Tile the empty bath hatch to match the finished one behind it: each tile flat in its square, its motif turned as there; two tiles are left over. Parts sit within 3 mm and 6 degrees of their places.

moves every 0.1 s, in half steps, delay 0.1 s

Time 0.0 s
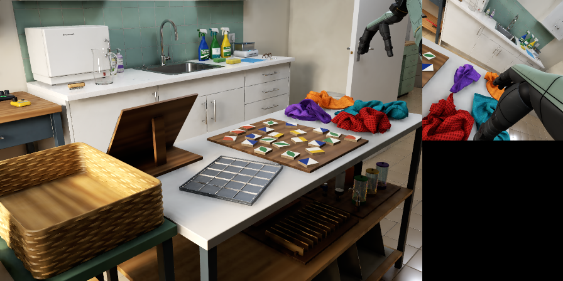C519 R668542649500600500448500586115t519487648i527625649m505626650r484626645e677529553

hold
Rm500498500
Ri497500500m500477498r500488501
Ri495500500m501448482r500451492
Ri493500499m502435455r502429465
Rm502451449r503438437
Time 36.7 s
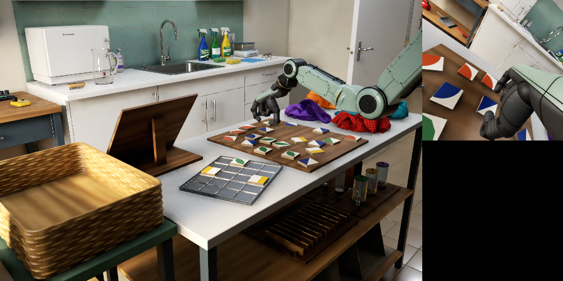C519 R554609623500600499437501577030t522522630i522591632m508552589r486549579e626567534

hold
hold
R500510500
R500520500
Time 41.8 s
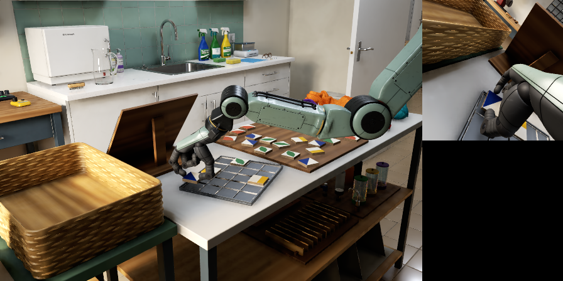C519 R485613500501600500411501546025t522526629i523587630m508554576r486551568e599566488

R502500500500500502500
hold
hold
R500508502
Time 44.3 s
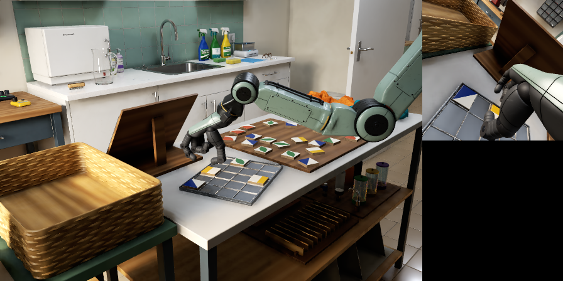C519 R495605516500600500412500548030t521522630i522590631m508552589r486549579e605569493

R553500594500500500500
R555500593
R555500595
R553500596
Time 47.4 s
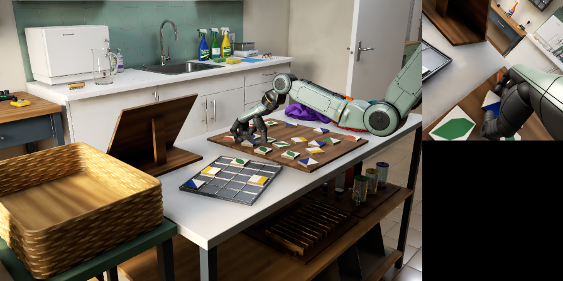C519 R533617584500600500412500548029t521523630i522590631m508552589r486549579e625574517

Rt500498501i500499500
Rt500499500i500497499
Rt500502499i501495498m500500497r500500497
Rt500504498i501495498m500500496r500500496
R500496500i501494499
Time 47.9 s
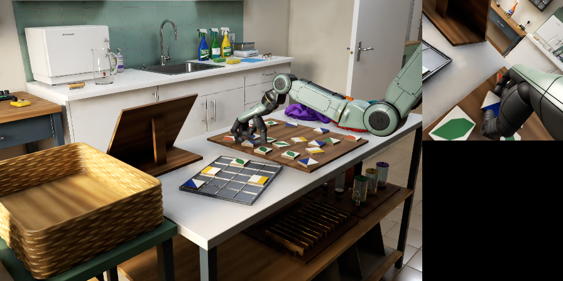C519 R533617584500600500412500548025t522524630i522585630m508552589r486549579e625574517

R500480500t500505498m500500496r500500497
R502462493t500506498i501493498m500500496r500500497
R507454463i501492497m500500496r500500497
R514454433500498500500m500500496r500501497
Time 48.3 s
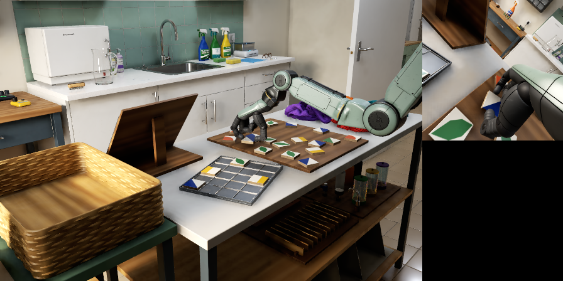C519 R534612583500600500412500548025t522525629i523586631m508552583r486549574e625574517

R518470409m500500496r500501497
R521490398
R522500393498498499500m500501497r500501497
R520502394
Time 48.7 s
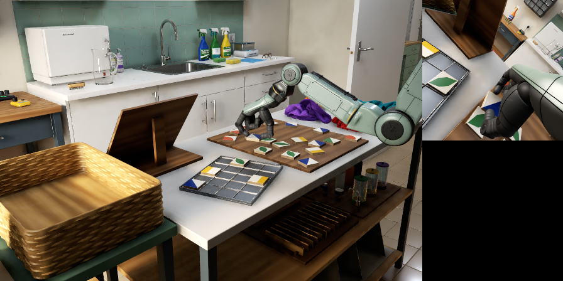C519 R537606565499600501412499548025t522525629i522586631m508552578r486550571e632579507

R520502392
R522502393m500501499r500501498
R522512400498498499500
R517522413
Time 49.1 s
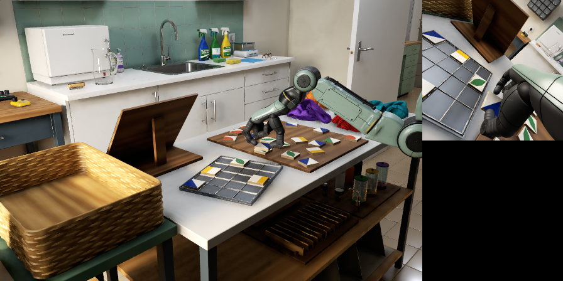C519 R541606544499600501412499547025t522525629i522586631m508553577r486551569e642583495

R509532446
R504536476
R502524493
R500508500500498500500
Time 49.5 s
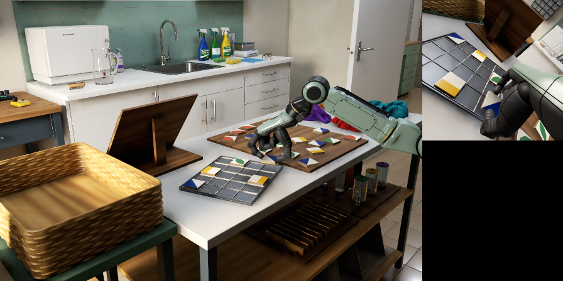C519 R545612528500600500412500547026t522525629i522586631m508554576r486551567e649585490

hold
R500498500
hold
hold
R500508500
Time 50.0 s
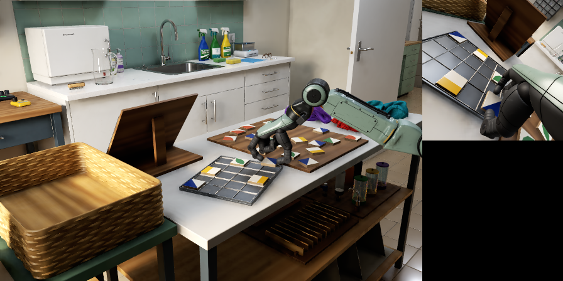C519 R545613528500600500411500546026t522525629i522586631m508554576r486551567e650585490

R500514500
R500516498
R500514500
R500512500
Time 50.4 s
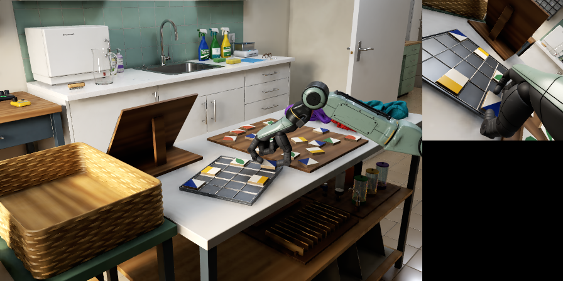C519 R545616528500600500411500546026t522525629i522586631m508554576r486551567e650585490

R502508500
hold
R500500500
hold
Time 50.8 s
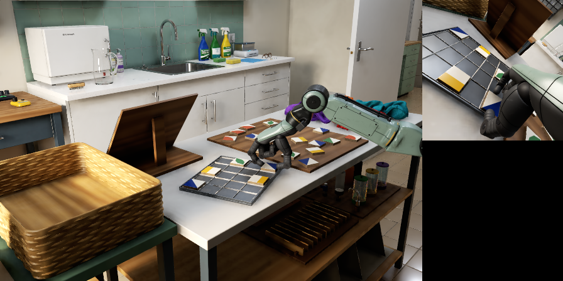C519 R545617528500600500411500546026t522525629i522586631m508554576r486551567e651585489

hold
R500500500t500504499i501494498
R500502500t500501499i500498499
R500500500t500499500i500501500
hold
R500494500t500498500i500501500
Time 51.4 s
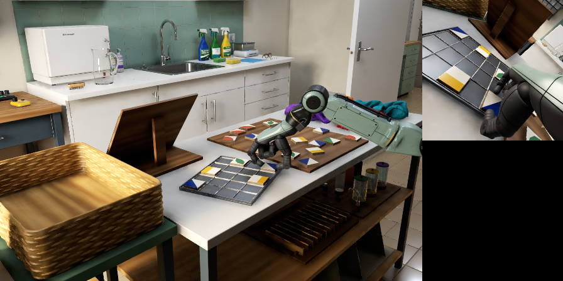C519 R545618528500600500411500546026t522525629i522586631m508554576r486551567e651585489

R500488500t499497501i499504500m500499504r500499504
R502474501i499505501m500500507r500499506
R504460507500502500500i499504501m500500507r500499508
R515454527500514500500m500500507r500499507
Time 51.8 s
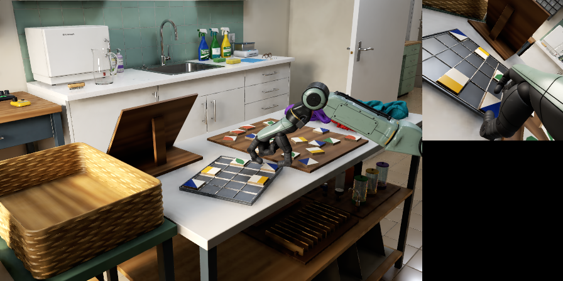C519 R545614528500600500411500546030t522522630i522589631m508553579r486550570e650585490

R530456552500528500500m500499506r500499506
R541472570500532500500m500499505r500499504
R545490579500534498500m500499503
R547500581500534498500m500500502r500499501
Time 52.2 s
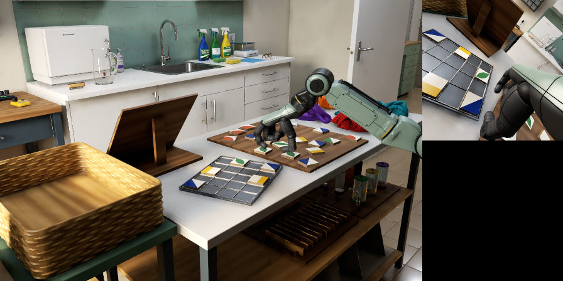C519 R551606539499600500420499560031t521521630i521591632m508553588r486549578e649585491

R545500581502534500500
R547500581502534500500
R548500583501534498500
R548502583500534498500
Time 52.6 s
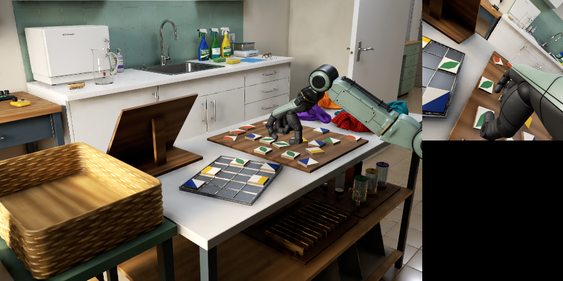C519 R561605557499600500439500579031t521522630i521591632m508553589r486548579e649585493

R548502583501534498500
R546500583502534500500
R545500581502534500500
R543506574501532498500
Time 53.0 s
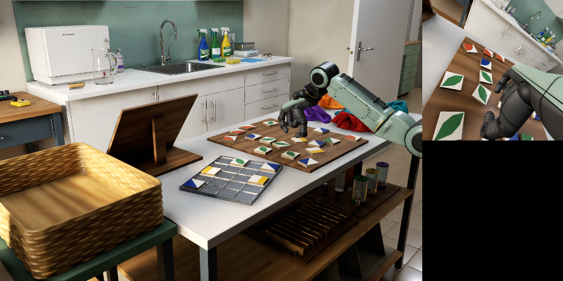C519 R572606575499600499461500592031t521522630i521591632m508553589r486548579e647584498

R539514564501528498500
R525522543502518500500
R512524522502508500500
R504518507
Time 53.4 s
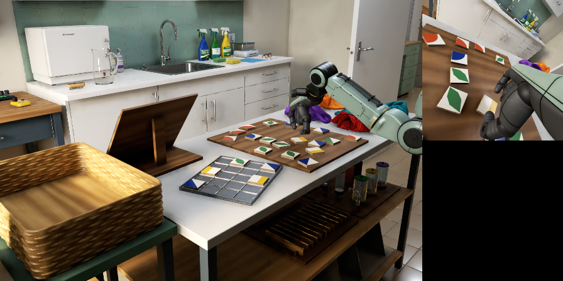C519 R580608589499600499480501598031t521522630i521591632m508553589r486548579e645583502

hold
hold
hold
R498510500
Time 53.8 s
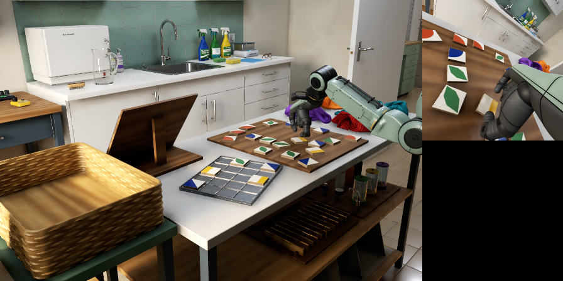C519 R581611590500600500481500598031t521522630i521591632m508553589r486548579e645583502

R498520499
R500522498
R500520500
R500516500
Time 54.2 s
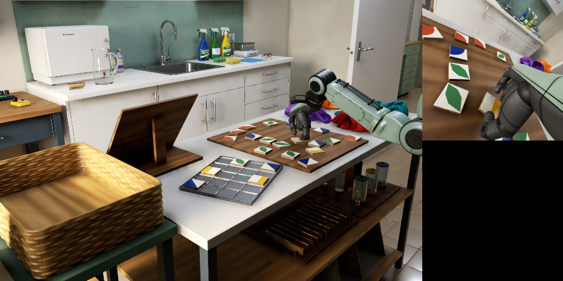C519 R580614590500600500481500598031t521522630i521591632m508553589r486548579e646583501

R502510500
hold
R500502500
hold
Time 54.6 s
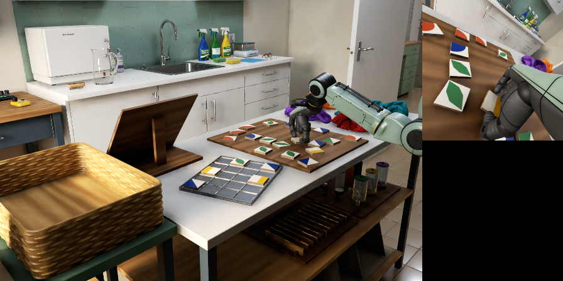C519 R580616590500600500481500598031t521522630i521591632m508553589r486548579e647584500

hold
Rt501502498i501498498
Rt501505498i501495498
Ri501495499
Ri500495500
Ri500495500
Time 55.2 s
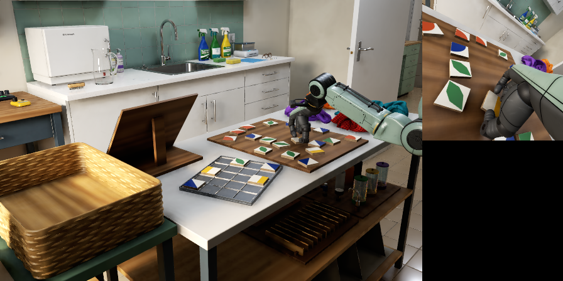C519 R580617590500600500481500598026t522525628i522587630m508553589r486548579e647584500

Rt500500499i500497500
Rt500503499i501496498m500500497r500501498
Rt500505499i501494498m500500496r500500496
R500498500t500505499
R500482498t500506499i501493498m500500496r500500497
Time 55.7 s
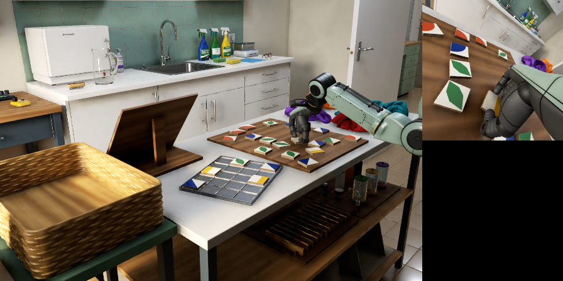C519 R580617590500600500481500598025t522525629i522586630m508553587r486549577e647584500

R497466497500498500500t500506498m500500496r500500497
R493460489500488500500r500500497
R487462483500474500500i501493498m500500496r500501497
R479470472500466500500m500500496r500501497
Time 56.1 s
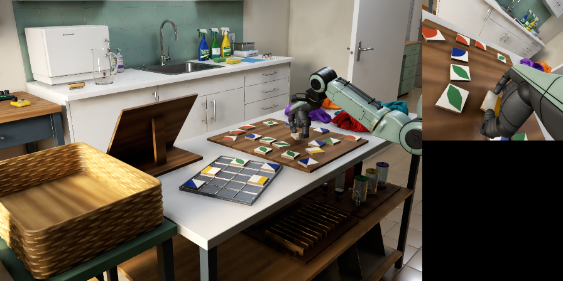C519 R579611588500600500477500597025t522525629i522586631m508553582r486549573e646583501

R473480466500464500500
R471490460500464500500m500500497r500501497
R471498460498466500500
R471500460498466500500m500501498r500501498
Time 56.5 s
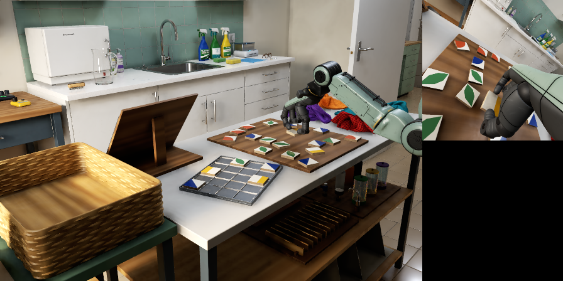C519 R574606581500600501452500588025t522525629i522586631m508553578r486550570e647584500

R469500460498464500500m500501498r500501498
R469500460500464500500
R471500460500464502500
R471500460499464502500
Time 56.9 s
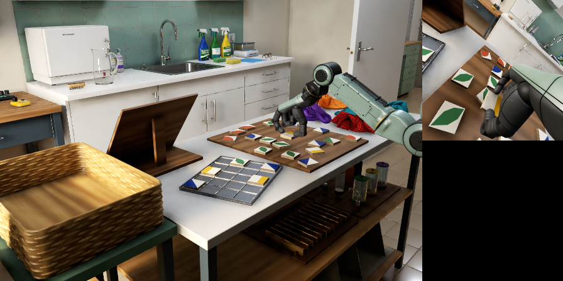C519 R567606572501600501430500571026t522525629i522586631m508554576r486551568e647584498

R471498460498466500500
R469498460498466500500
R469500460498464500500
R471500460498464500500
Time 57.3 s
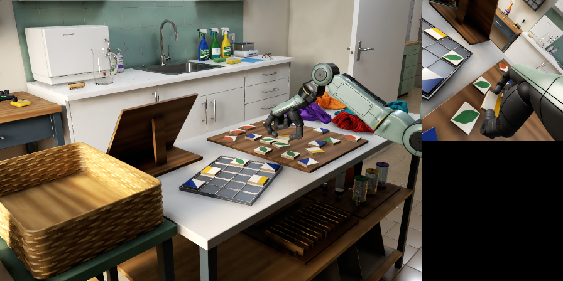C519 R561606563500600501413500550026t522525629i522586631m508554576r486551567e646584499

R471500460498464500500
R471500460500466500500
R471500460500466500500
R469500460498464500500
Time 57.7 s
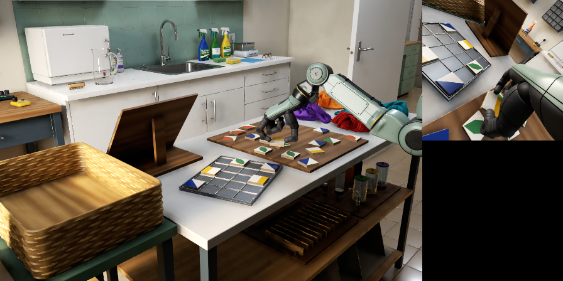C519 R554606554500600501403500524026t522525629i522586631m508554576r486551567e644583500

R469500460498464500500
R471500460498466500500
R471498460498466500500
R471500460498464500500
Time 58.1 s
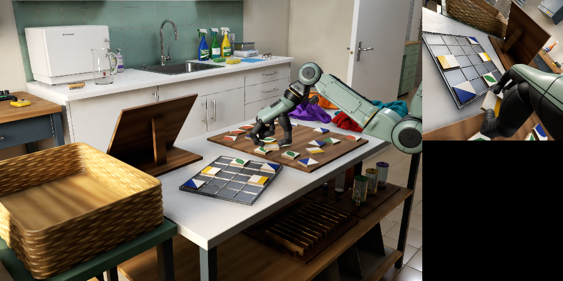C519 R547606545500600500400500496026t522525629i522586631m508554576r486551567e639582502

R469498460499464502500
R472498462500466500500
R471498460500466500500
R471500460498464500500
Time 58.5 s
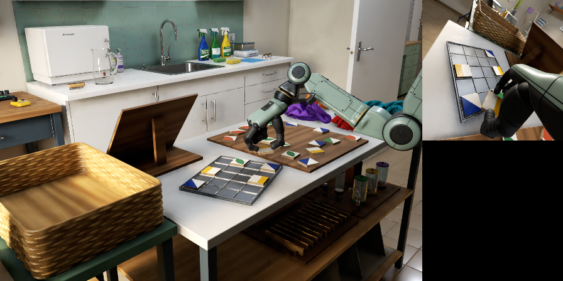C519 R540606536500600501405500469026t522525629i522586631m508554576r486551567e633580504

R469500460498464500500
R469500460498464500500
R471498460500464500500
R471498460500466500500
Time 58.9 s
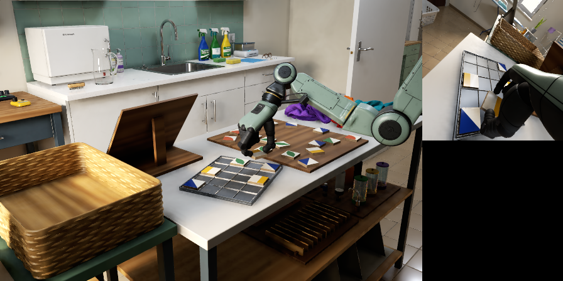C519 R534606527500600500418500443026t522525629i522586631m508554576r486551567e625577507

R471500460498466500500
R471502460498466500500
R472504462500466500500
R473512466500466500500
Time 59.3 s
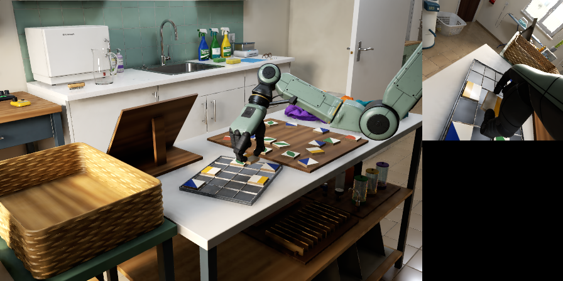C519 R527606518500600500436500423026t522525629i522586631m508554576r486551567e616573508

R479520472498470500500
R487526483498482500500
R496528493500492502500
R501518498
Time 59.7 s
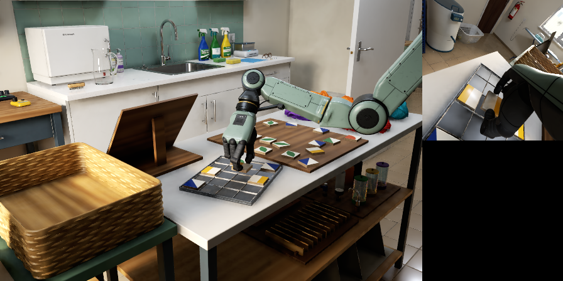C519 R522611511501600500454500411026t522525629i522586631m508554576r486551567e609569508

hold
hold
R500508500
R498516500
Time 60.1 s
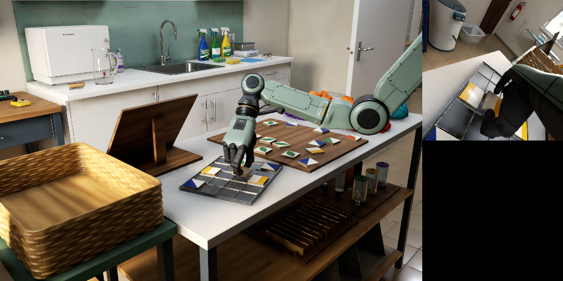C519 R522613511500600500455500411026t522525629i522586631m508554576r486551567e609570508

R500518498500498500500
R500514498
R500510500
R500506500
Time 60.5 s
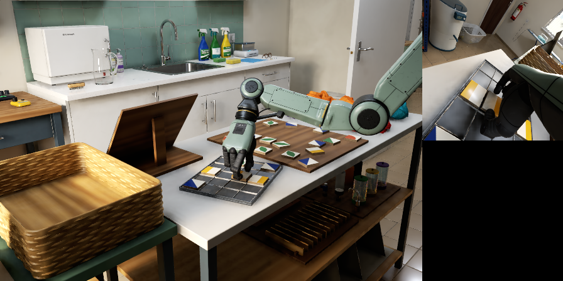C519 R522617511500600500455500410026t522525629i522586631m508554576r486551567e610570507

R500504500
hold
hold
hold
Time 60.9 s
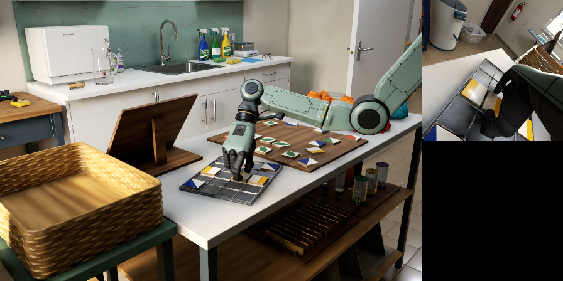C519 R522617511500600500455500410026t522525629i522586631m508554576r486551567e610570507

R500502500t500503499i501496499
Rt500501500i500499500
Rt500499500i500501500
hold
R500494500t500498500i500502500
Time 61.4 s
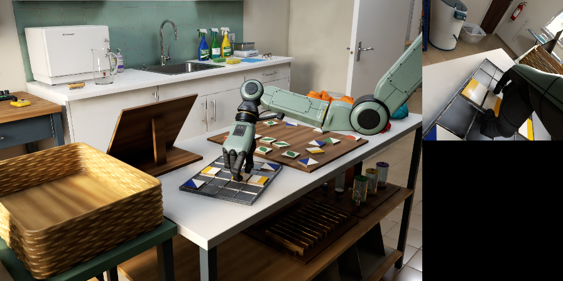C519 R522618511500600500455500411026t522525629i522586631m508554576r486551567e610570507

R500486500t500497500i500503500m500499502r500499502
R500472502t499497501i499504501m500499507r500498506
R504460507m500498509r500499507
R512454532500504500500m500499509r500499507
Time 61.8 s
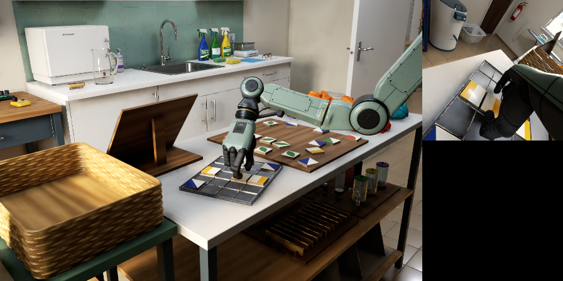C519 R522615511500600500455500410029t522523629i522589631m508553577r486551568e609570508

R523458558500506498500m500500507r500499506
R530474579500506498500m500501505r500499505
R533492591500508500500
R534498593500508500500r500500502
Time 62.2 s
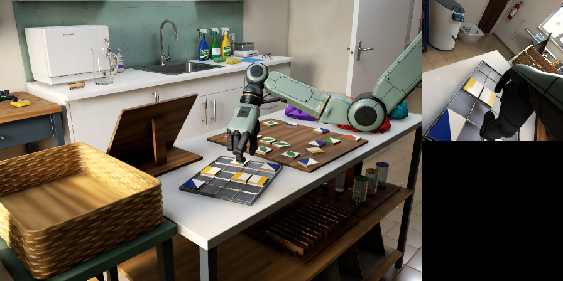C519 R527606523500600500452500412031t521521630i522591632m508552588r486548578e610569513

R533500591500506498500
R534500593500506498500
R536500592502508500500
R535498590502508500500
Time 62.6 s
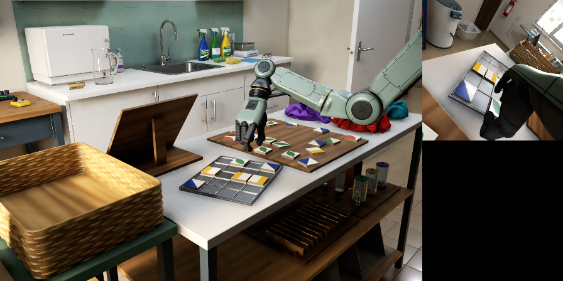C519 R534606543500600499447499415031t521521630i522591632m508553589r486548580e613567522

R535498590502508500500
R533500591502506500500
R534500593500506500500
R536500592500508500500
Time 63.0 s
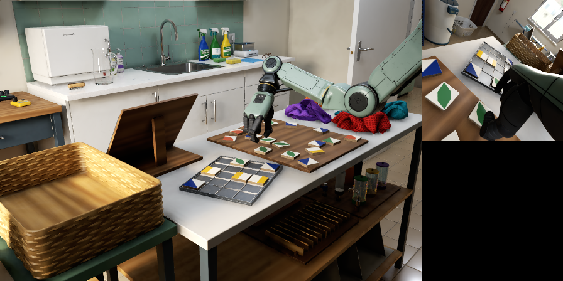C519 R542606564500600500442500418031t521521630i522591632m508553589r486548580e615563532

R535500590502508500500
R532504585502506500500
R527510574502506500500
R518520547
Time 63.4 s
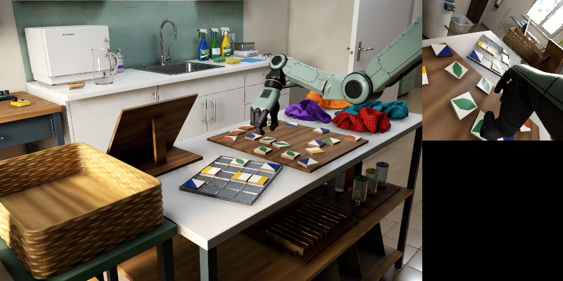C519 R550606584499600499438499421031t521521630i522591632m508553589r486548580e617556543

R507526521502502500500
R501516506
R500504500
hold
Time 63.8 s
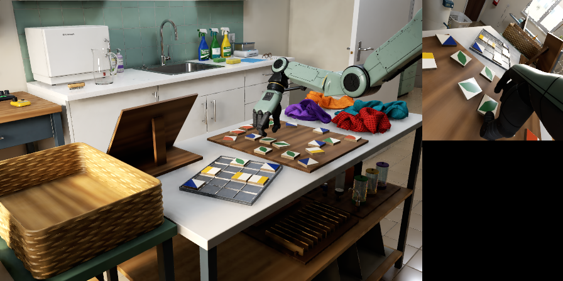C519 R553611591500600499436499423031t521521630i522591632m508553589r486548580e617553547

hold
R500510500
R500520498
R500524498
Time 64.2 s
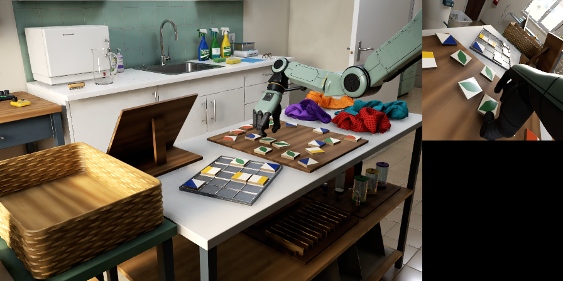C519 R553611591500600500436500423031t521521630i522591632m508553589r486548580e617553547

R500520500
R500514500
R500510500
hold
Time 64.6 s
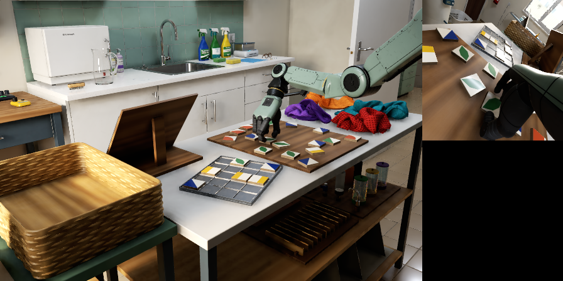C519 R552616591500600500436500423031t521521630i522591632m508553589r486548580e617553547

hold
R500500500
hold
Rt500502499i500498499
Rt501505499i501495499
hold
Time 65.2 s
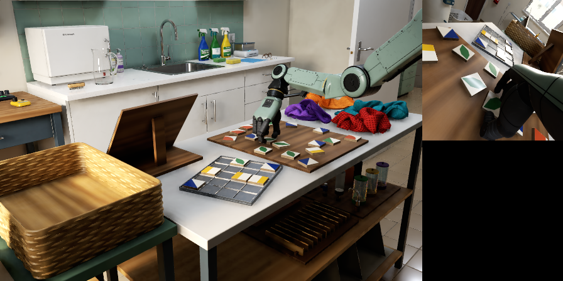C519 R553617591500600500436500423031t521522630i522591632m508553589r486548580e617553547

Rt501504499
Rt500497500i501495499
Rt499499501i500497499
Rt499501500i500496498m500500497r500500497
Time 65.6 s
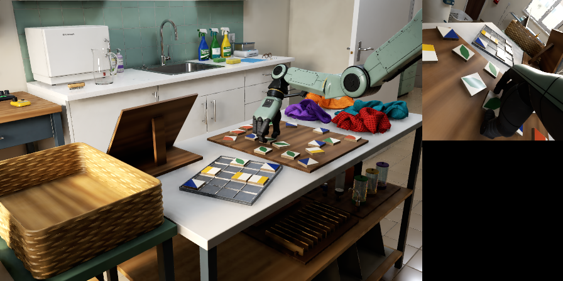C519 R552617591500600500436500423026t522524629i523585631m508553589r486548580e617553547

Rt500503500i500499499m500500496r500500496
R500498500t501506498i501496499
R500484500i501495499m500500496r500500497
R497466495t501506498i501494499m500500496r500500497
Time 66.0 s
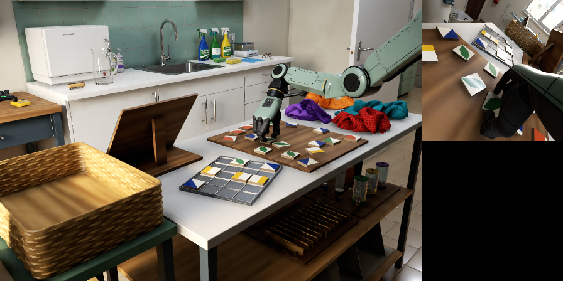C519 R553616591500600500436500423025t522525630i523585630m508553585r486549576e617553547

R484452471500498500500t500506498i501492498r500500497
R470450446500496500500m500500496r500501497
R459468426500494498500m500500496r500501497
R453490413500494498500
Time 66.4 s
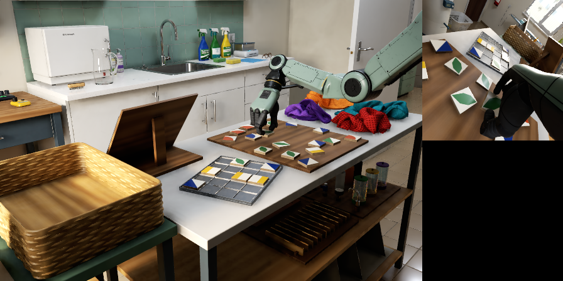C519 R548606582499600501438500422025t522525630i523585631m508553581r486549572e616556543

R450500409498494500500m500500497r500501497
R450502409498494500500
R450500409498494500500m500501498r500501498
R451500411498494500500r500501498
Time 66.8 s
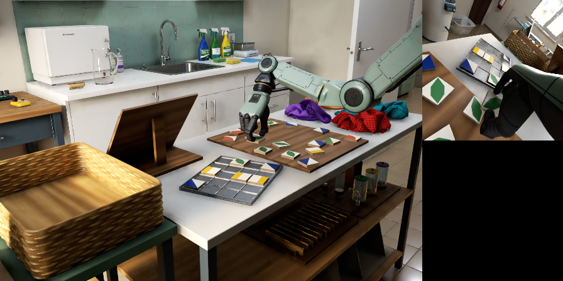C519 R537606562500600500442501419025t522525630i523585631m508553577r486550569e612561533

R450500409500494500500
R450500409500496500500
R451498411499496502500
R451498411499494502500
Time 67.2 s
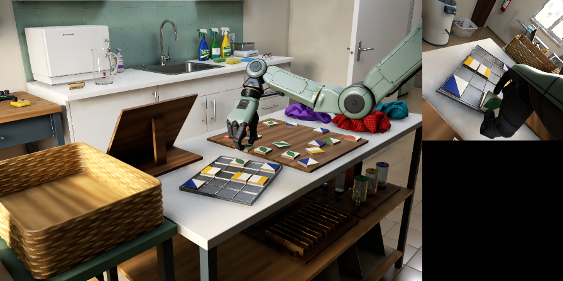C519 R525606542501600501445501417026t522525630i523585631m508554576r486551567e608563523

R450500409498494500500
R450500409498494500500
R451498411500494502500
R451498411500494502500
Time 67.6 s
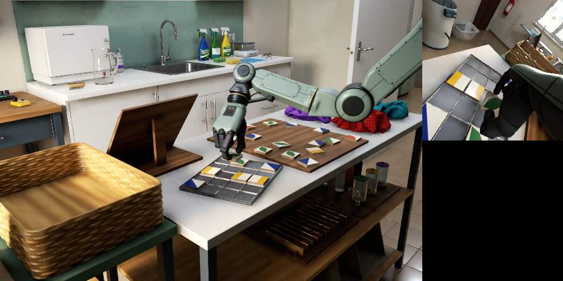C519 R514606522501600500449501414026t522525630i523585631m508554576r486551567e602563515

R451500411
R453502413499496502500
R455508419499494502500
R461520429498494500500
